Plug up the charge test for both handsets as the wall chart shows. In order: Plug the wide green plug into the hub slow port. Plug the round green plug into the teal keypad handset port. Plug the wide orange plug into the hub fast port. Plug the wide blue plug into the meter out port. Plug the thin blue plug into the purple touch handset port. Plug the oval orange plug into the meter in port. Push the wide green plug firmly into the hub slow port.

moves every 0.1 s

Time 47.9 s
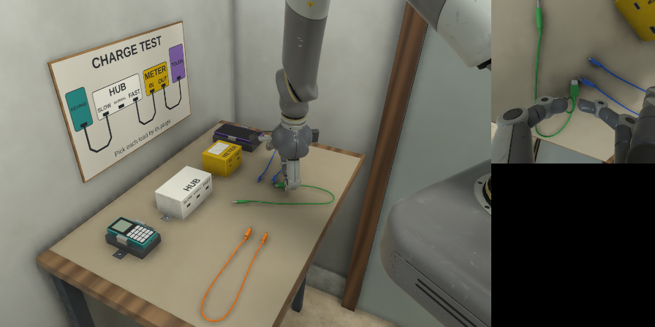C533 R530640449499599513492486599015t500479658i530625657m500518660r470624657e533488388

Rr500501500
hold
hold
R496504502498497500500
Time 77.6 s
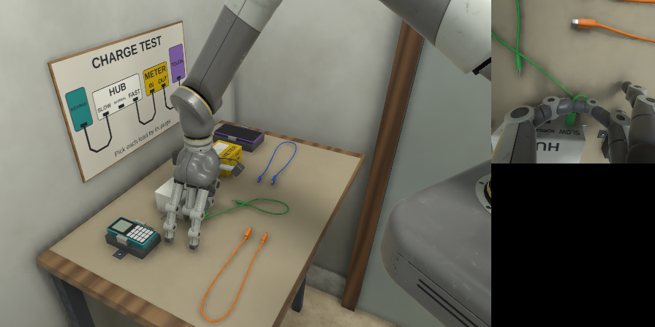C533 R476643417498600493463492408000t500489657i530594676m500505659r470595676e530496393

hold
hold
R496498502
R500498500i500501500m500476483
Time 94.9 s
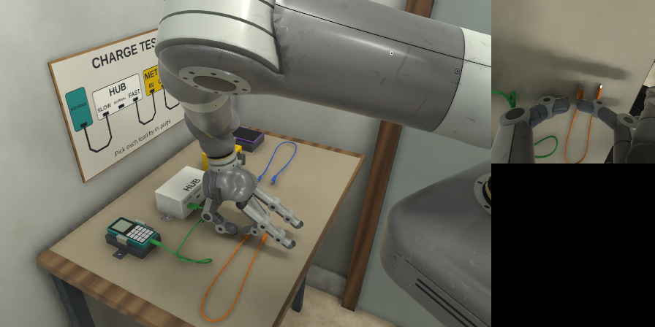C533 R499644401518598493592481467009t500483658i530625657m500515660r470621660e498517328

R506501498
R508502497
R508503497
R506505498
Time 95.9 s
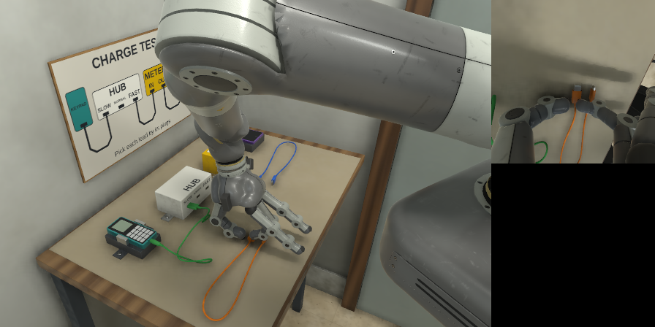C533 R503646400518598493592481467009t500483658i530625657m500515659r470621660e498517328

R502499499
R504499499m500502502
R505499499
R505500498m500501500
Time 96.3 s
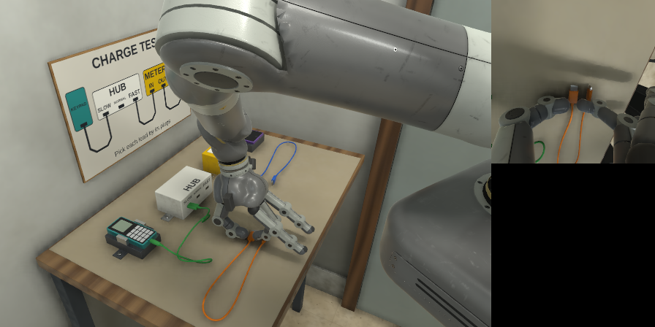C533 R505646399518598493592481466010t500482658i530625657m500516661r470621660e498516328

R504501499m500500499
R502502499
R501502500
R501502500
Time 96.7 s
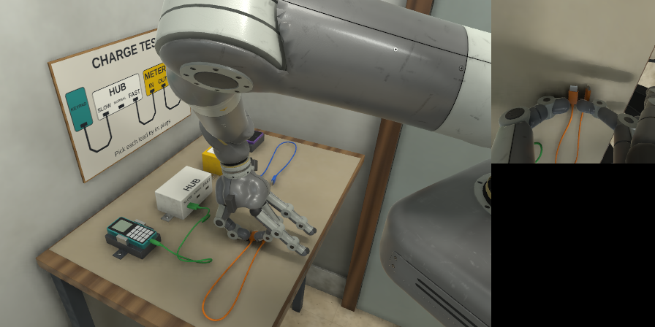C533 R506646399518598493592481467009t500482658i530625657m500515659r470621660e498516328

Rm500500501
Rt500504500m500497501r500503497
Rt500505500
Rt500503499i500499501m500497499
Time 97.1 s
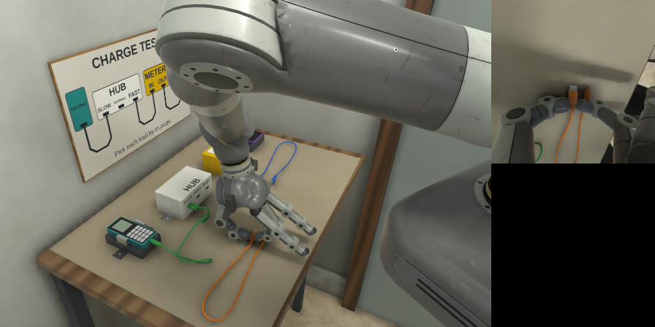C533 R506646399518598493592481466008t500483659i530625657m500515660r470621661e498516328

Rt500509494i500494505m500486492r500500499
Rt500515490i500493506m500477485r500497502
Rt500517488i500493506m500475483r500494505
Rt500518488i500492506m500474483r500494504
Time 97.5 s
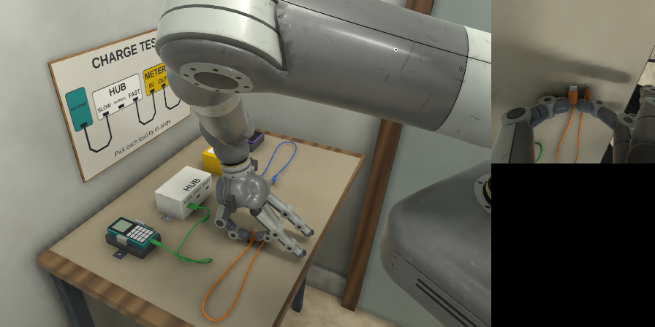C533 R506646399518598493592481467008t500483659i530618663m500515659r470613667e498516328

Ri500492506r500496503
Ri500492506r500496502
R500500500i500492505r500494504
R500497500i500492505r500496503
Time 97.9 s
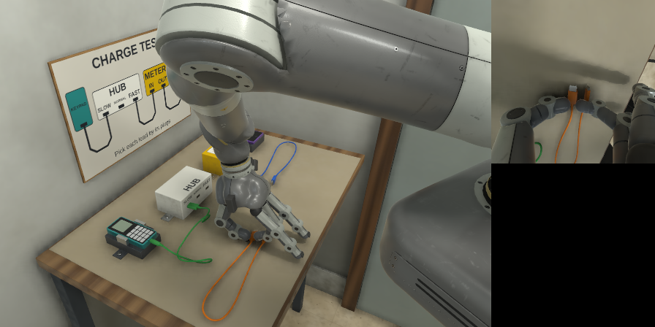C533 R506646399518598493592481467007t500483659i530608670m500514659r470608670e499516328

R500493500i500493504r500494503
R500489500t500519486i500493504m500475484r500497501
R500489500i500494503r500499500
R500492500m500475485r500496502
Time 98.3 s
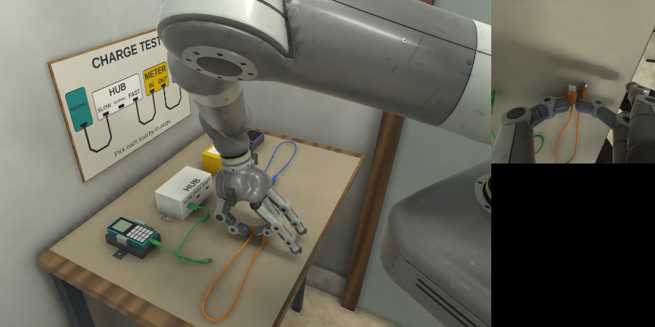C533 R506642399518598493592481467007t500483660i530600674m500513659r470604672e500513327

R501496500i500496502r500494503
Ri500496502r500494503
R500500500
Rr500497501
R500500501
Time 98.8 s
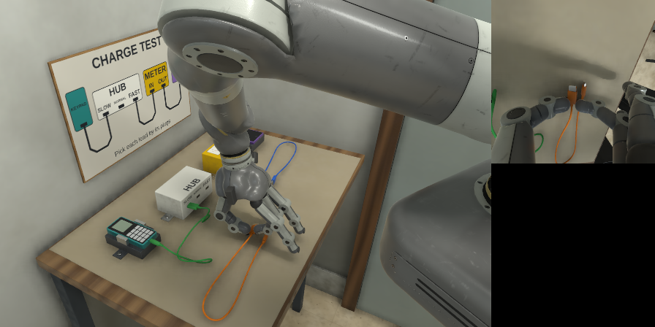C533 R506641399518598493592481467007t500483660i530596676m500514659r470598675e500512327

R499501509500499501500i500499500m500476485r500497501
R497502518501497502500
R495504525501497503500
R494506528501496503500
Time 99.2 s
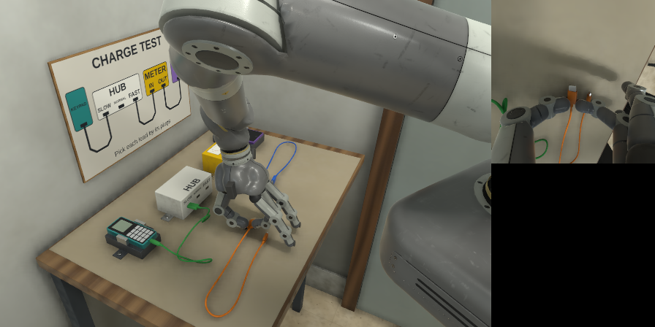C533 R504642406516599494594483469007t500483660i530595676m500514659r470595676e499513332

R496507525501497502500e496511517
R497507519501498502500e497510513
R498506510
R500505503t500515489m500481490
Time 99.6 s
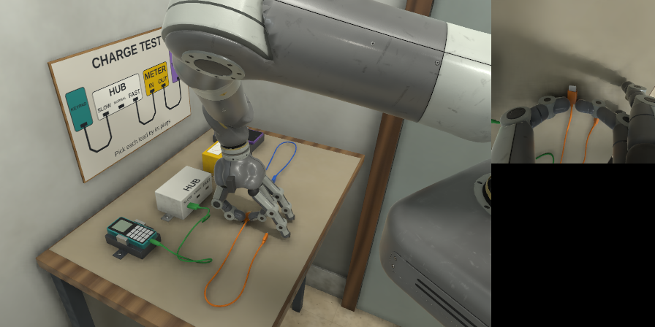C533 R503645414514599495595486473007t500483660i530595676m500514659r470595676e498517339

Rt500505497m500493497
Rt500499500m500501500
Rt500498500m500502500
Rt500497500m500503500
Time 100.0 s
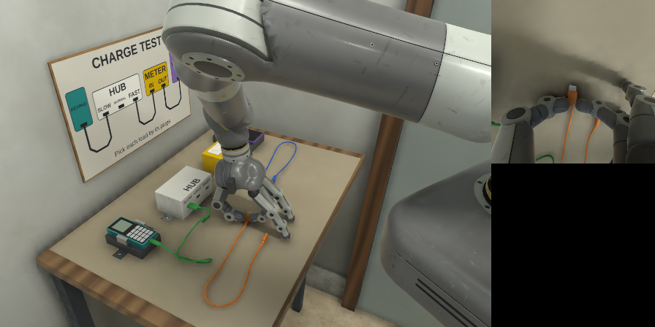C533 R503646414513599496595486473008t500482660i530595676m500514659r470595676e498517339

Rm500502500
Rm500500499
R500500500t500499499i500514492m500500501r500514493
Rt500500499i500520489m500500501r500520489
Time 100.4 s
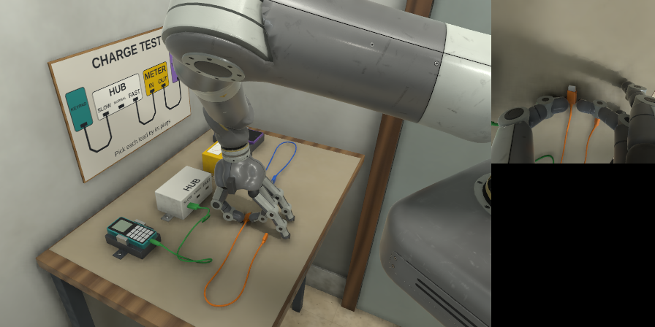C533 R503646414513599496595486473012t500480660i530597675m500516659r470597675e498517339

R500495500t500501499i500522486r500522486
R500490500t500501499i500517488r500516489
R500488500i500511492r500511491
R500488500t500501499i500507494r500507494
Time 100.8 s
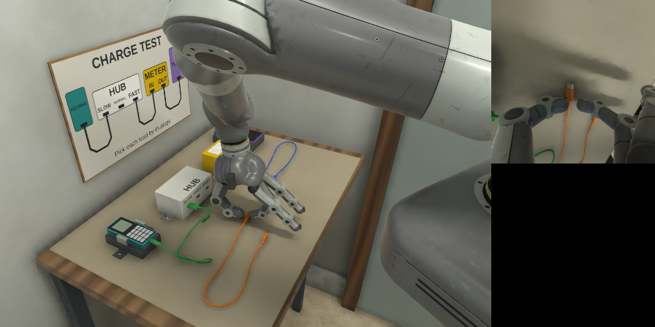C533 R503642414513599496595486473012t500481658i530621660m500516660r470621660e499515338

R500492500r500503497
R501496500i500501499r500505496
Ri500503497r500505496
R500499500i500503497r500505496
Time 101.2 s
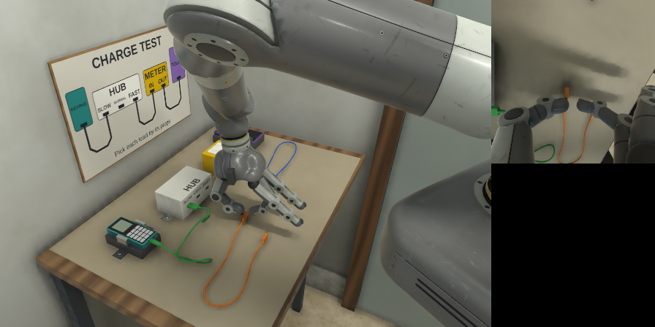C533 R503640414513599496595486473012t500481658i530621661m500516660r470623658e499513338

Ri500505496
Ri500503497
hold
Ri500505496
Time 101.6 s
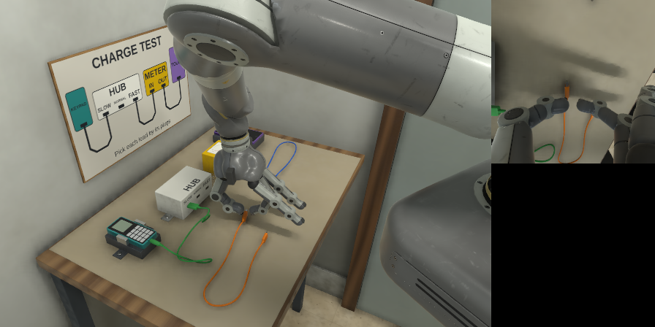C533 R503640414513599496595486473012t500481658i530620661m500516660r470625657e499513337

Ri500505496
R499497500t500502499i500504496m500496499r500498502
R498495499500499499500t500502500i500503497m500499500r500499500
R495498497499498498500t500503499i500500499m500496498r500498502
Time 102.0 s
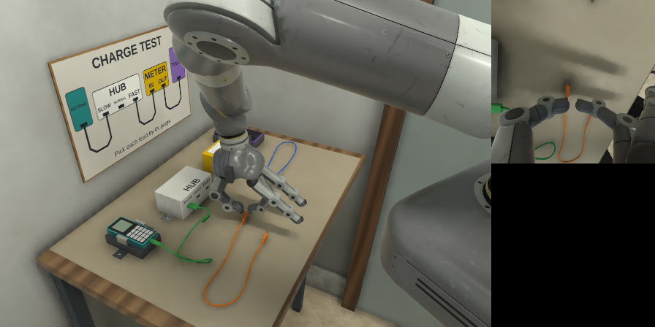C533 R502639414514599496595485474008t500482658i530624658m500514660r470623658e499513337

R492503495499498497500t500501500i500501499m500501500r500501499
R494506496
R498505498500499499500m500502501
Rm500501501
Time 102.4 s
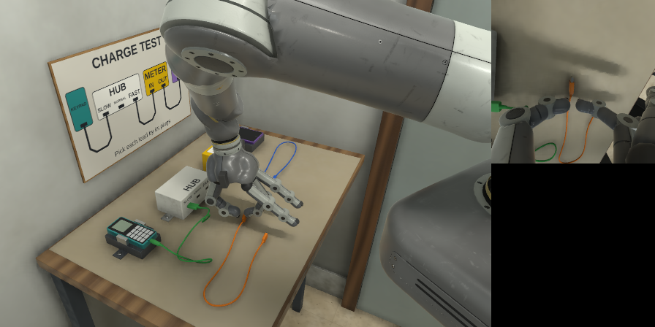C533 R500641413517598495595482476008t500483658i530624657m500515659r470623659e498515336

R500501500
hold
Rr500503497
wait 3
R497502503
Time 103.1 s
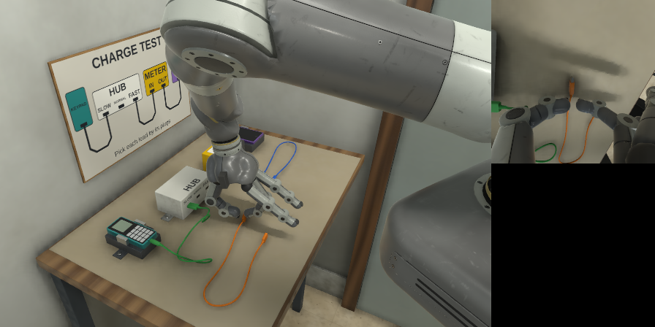C533 R500641413517598495595483476008t500483658i530624657m500515660r470622659e498515336

R495504507500499500500
R495505508500498500500
R495505506
R497504503
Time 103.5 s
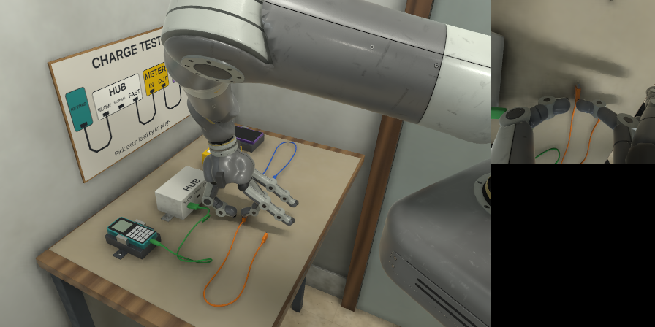C533 R498643416517598496596482477008t500483658i530624657m500515660r470622659e498518338

R500504501
R502503500
R505501499
R507502498
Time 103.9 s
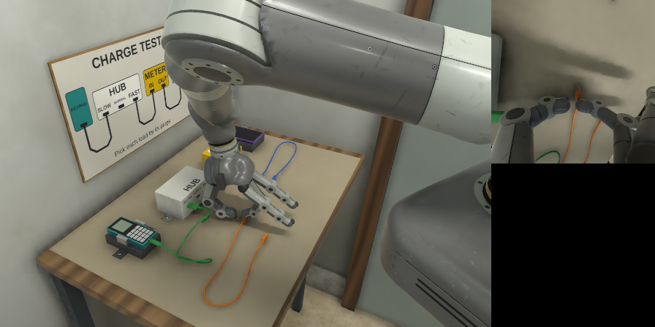C533 R499644416517598496596483477007t500483658i530624657m500514659r470622659e498518339

R508504498
R507505499
R505505499m500501501
R503503499
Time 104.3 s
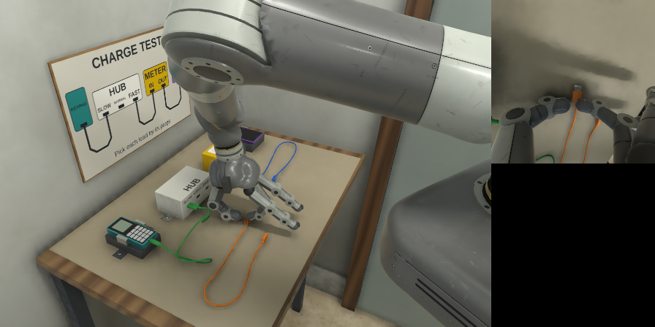C533 R501646415517598496596483477008t500483658i530624657m500514660r470622659e498519339

R502501500
hold
hold
hold
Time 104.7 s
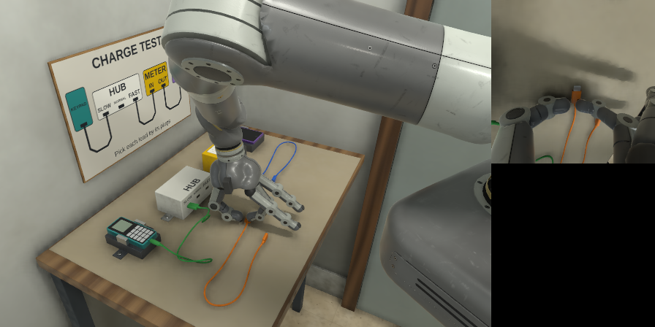C533 R502646415517598496596483477007t500483658i530624657m500514659r470622659e497519339

hold
R502499500m500502502
R504499499
R504500499
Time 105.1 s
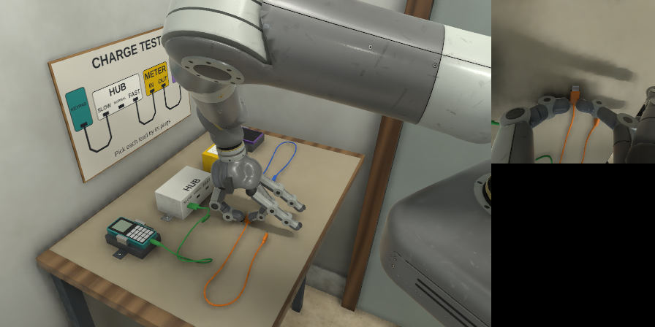C533 R502646415517598496596483477008t500483658i530624657m500515660r470622659e498518339

R504501499
R503501499
R502501500
R501502500m500499499
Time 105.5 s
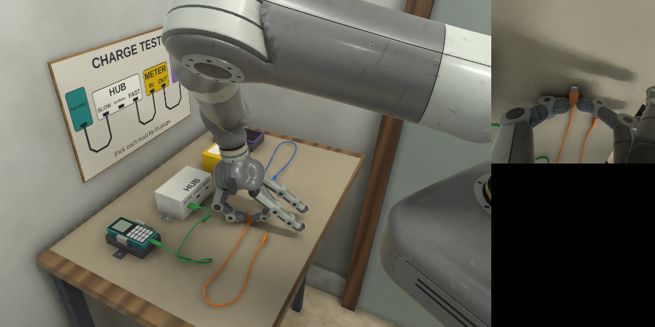C533 R504646414517598496596483477009t500483658i530624657m500516661r470622659e498518339

R501503500
hold
hold
Rt500502499m500495497r500502498
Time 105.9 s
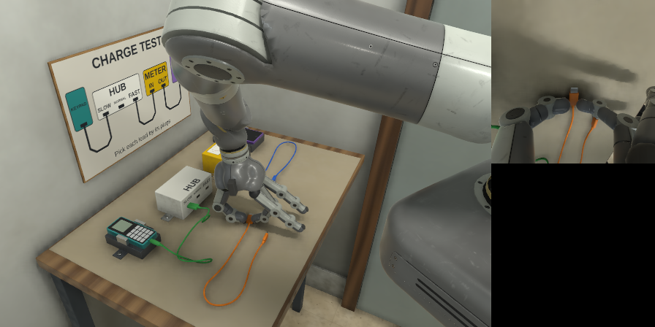C533 R504647414517598496596483477009t500483657i530624657m500515660r470622659e498518339

Rt500508496i500495505m500485492r500499501
Rt500514492i500493506m500476485r500495504
Rt500517490i500493506m500473482r500492506
Ri500491507r500491507
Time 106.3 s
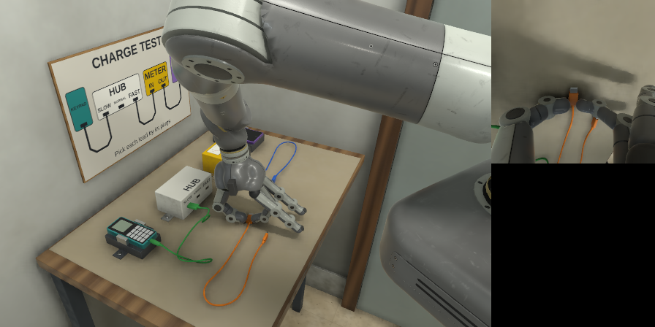C533 R504647414517599496596483477008t500483658i530620661m500515660r470619662e498518339

Ri500493505m500473482r500492506
Rt500517489i500495503r500492505
R500499500i500498501r500493505
R501496500r500494504
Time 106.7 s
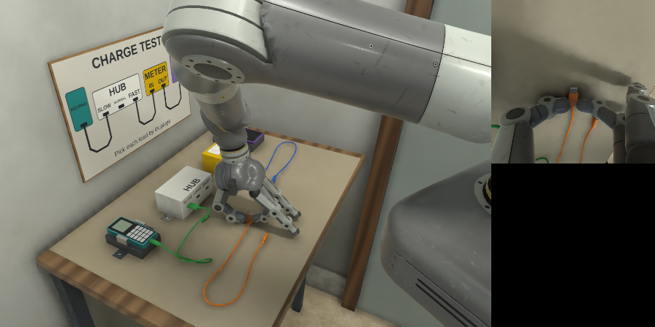C533 R504646414517598496596483477008t500483658i530606672m500515660r470609669e498518339

R501492500r500494503
R500490500r500499500
R499490500i500505497r500499500
R500492500r500496502
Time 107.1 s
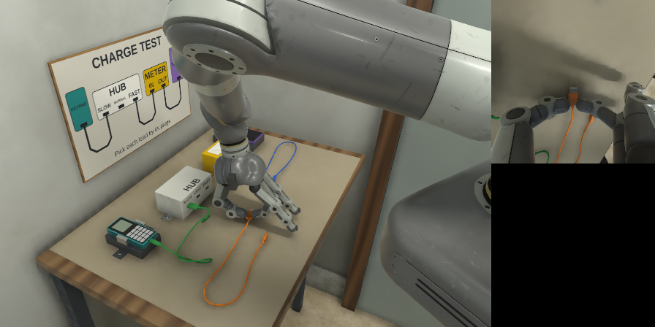C533 R504643414517598496596483477008t500483658i530603673m500515660r470604672e498515338

R500495500
hold
Rr500496502
hold
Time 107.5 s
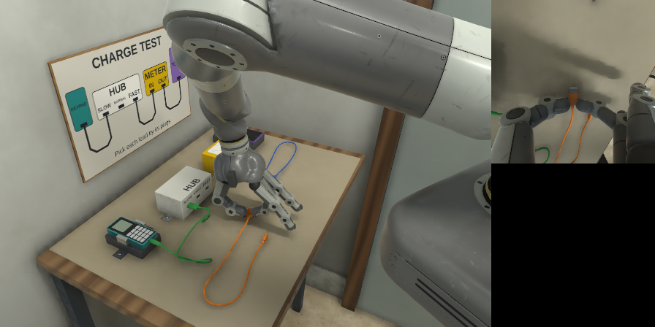C533 R504641414517598496596483477008t500483658i530608670m500515660r470598675e499514338

R500499501500499500500
R498494503500497501500
R496489506500493501500
R494490509500484502500
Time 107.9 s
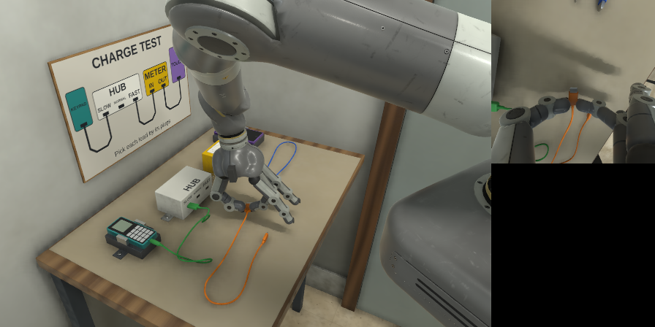C533 R503638416516599497598484486008t500483658i530608670m500515660r470597676e500512338

R491493511500476503500
R489496512500472503500e505489509
R490499513500470503500e505489513
R489501513499469504500e507487518
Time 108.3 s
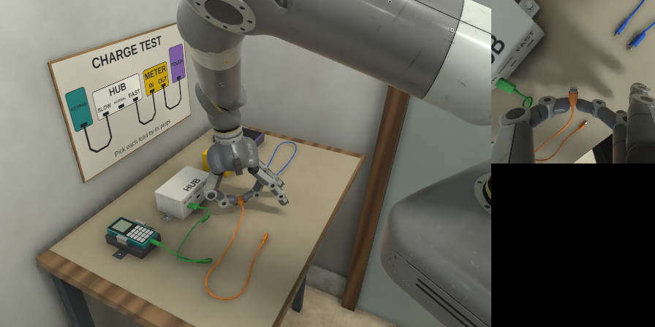C533 R498637422511599503595489530008t500483658i530608670m500515660r470597676e502507343

R489501514499470504500e508488521
R487502515498470504500e508491523
R486503515498470504500
R484504516498474503500
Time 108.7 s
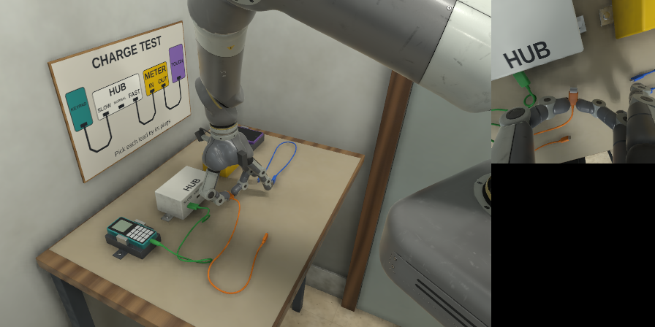C533 R492638429504600503572495569008t500483658i530608670m500515660r470597676e505503353

R483504516498480502500
R485504512499489501500t500518487m500474483r500498500
R489503508
hold
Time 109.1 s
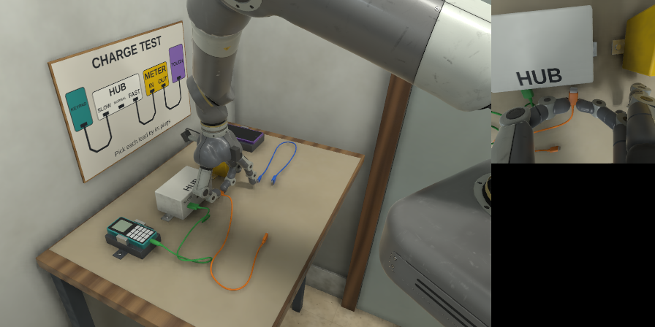C533 R486640433503600502561496579008t500483658i530608670m500515660r470595676e506506360

R499500501500500501500
hold
hold
hold
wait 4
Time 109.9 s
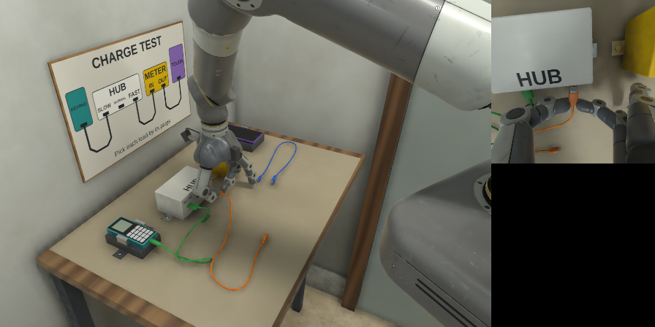C533 R486640433502600502561497579008t500483658i530608670m500515660r470595676e506506360

R497501502502500504500
R493502503504500508500
R495501502503500506500
R497499502
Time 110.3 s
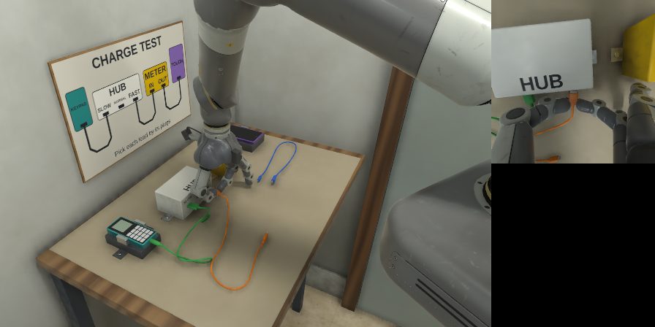C533 R484640434495600506561498579008t500483658i530608670m500515660r470595676e507503362

R498500501
R498500501
R498500501
hold
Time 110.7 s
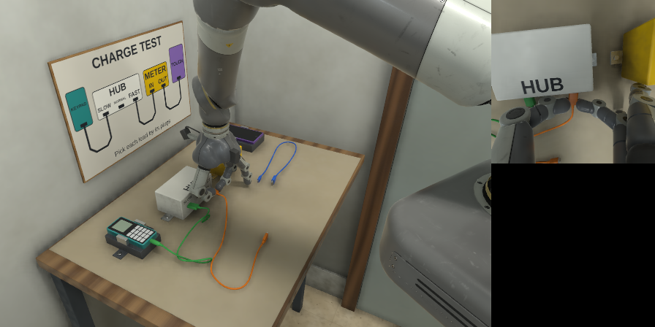C533 R483640435494600506561498579008t500483658i530608670m500515660r470595676e507504362

R498500501
hold
R497500501
R497500502
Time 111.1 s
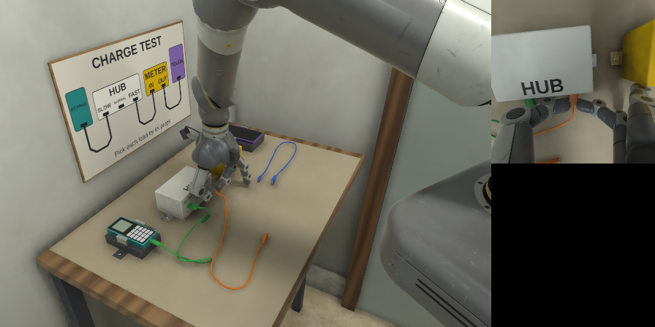C533 R483641435495600506561498579008t500484658i530608670m500515660r470595676e507504362

R496500502
R496500502
R495500502
hold
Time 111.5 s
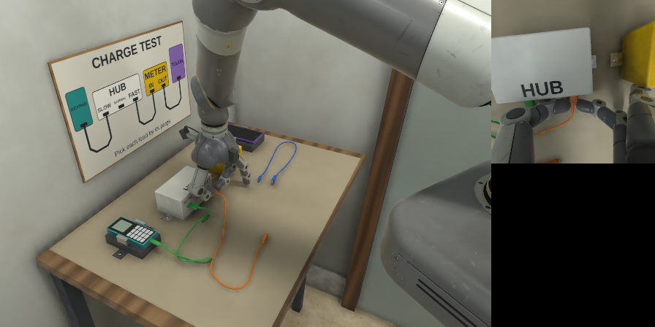C533 R482641435495600506561498579008t500484658i530608670m500515660r470595676e507504362

R494500502
R493500503
hold
hold
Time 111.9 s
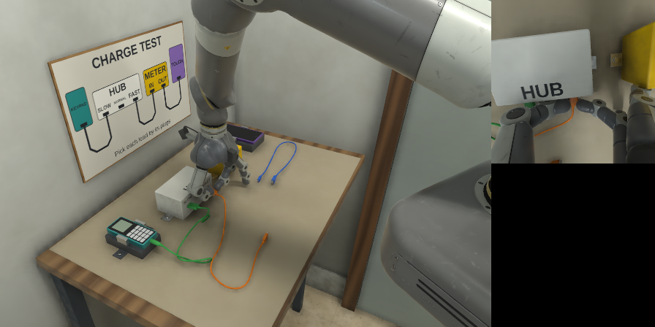C533 R482641436495600507562498578008t500484658i530608670m500515661r470595676e507505362

R495499502
hold
hold
R498499501
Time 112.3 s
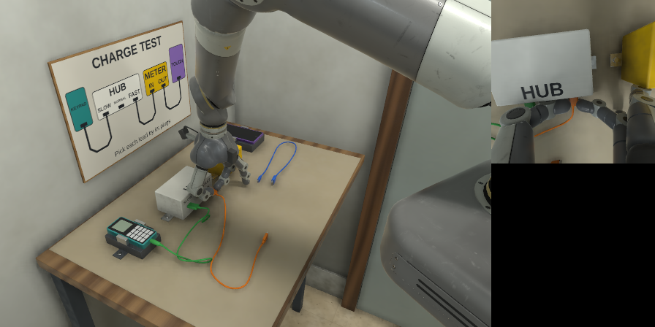C533 R482641436495600507562498578008t500484658i530608670m500515661r470595676e507505362

R500499500t500514491i500501499m500479488r500499500
R500499499t500505497i500499500m500492497r500499500
Rt500499500i500499500m500501500r500501500
Rt500498500i500502499m500502500r500501500
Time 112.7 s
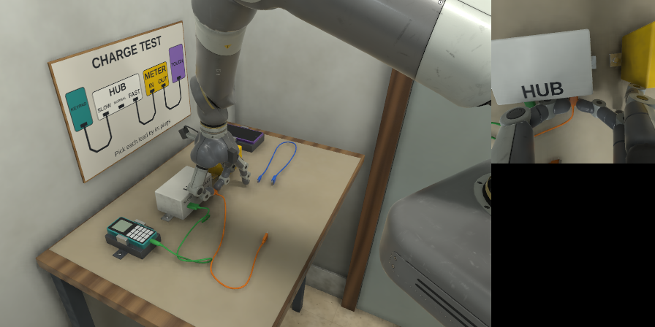C533 R482640436494600507562498578008t500484658i530604673m500515661r470595676e507504362

Rt500497500i500502499m500503500
hold
Ri500504498
hold
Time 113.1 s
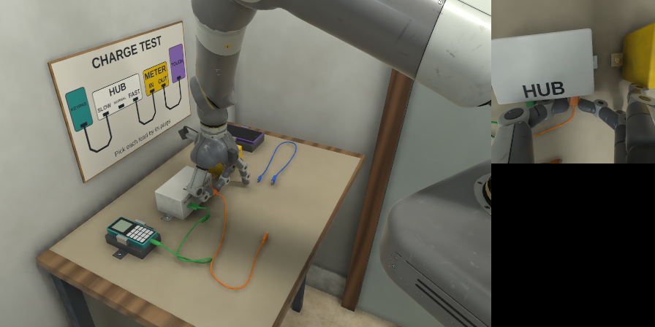C533 R482641435494600506562499579013t500481658i530606672m500518661r470596676e507504362

Ri500504497
R504499500500498498500i500504497
R508499498500497495500i500505497
R510500496499498493500
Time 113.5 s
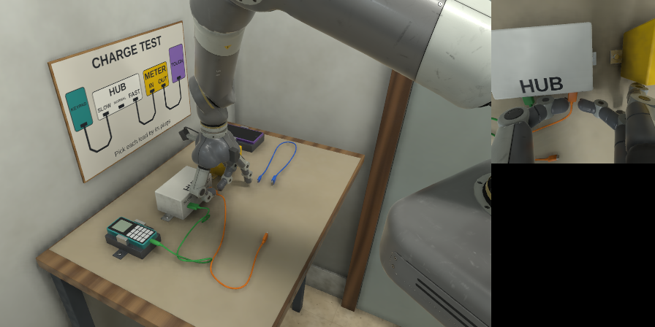C533 R484640434499600506559496580014t500481658i530607671m500518661r470595676e507505361

R509501496499498493500i500508494r500511495
R506505499i500509493m500499499r500518490
R502510500i500510492r500519489
R500508500i500510492r500515489
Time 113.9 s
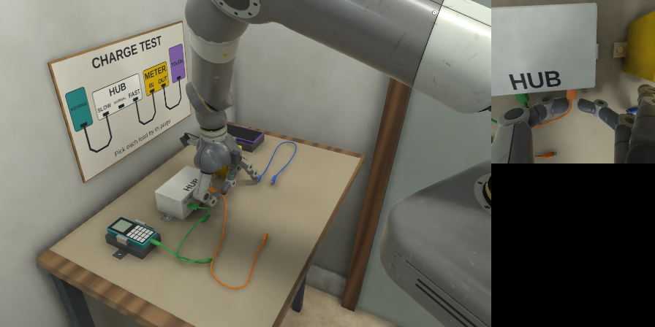C533 R486643434504600505558494581013t500481658i530616664m500518661r470610668e505508360

Ri500507494r500512491
Ri500505496r500509493
Ri500503497r500506495
Rr500503497
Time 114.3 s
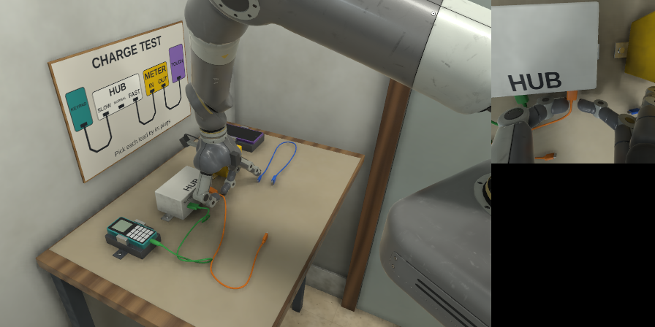C533 R486643434504600505558494581013t500481658i530624658m500517660r470623658e505508360

hold
Ri500504496
Ri500505496
Rt500504500m500495500
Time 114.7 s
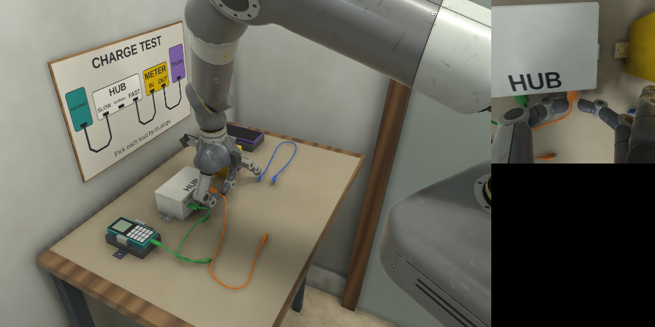C533 R486643434504600505558494581013t500481658i530623659m500517660r470624657e505508360

Rt500505500
Rm500495500
Rt500504500m500494500
Rt500499500m500495500
